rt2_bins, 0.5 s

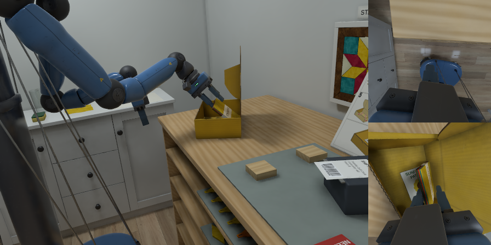R 634 57 105, 61 -23 -76, 71 -27 65, 34. L 346 225 13, 17 0 -99, 0 -100 0, 0. Base. Camera 340 -994 419, 14 93 -33, 98 -18 -10

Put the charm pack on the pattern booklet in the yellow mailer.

0 128 127 106 148 180 130 22 128 128 128 128 128 128 255 128 128 128
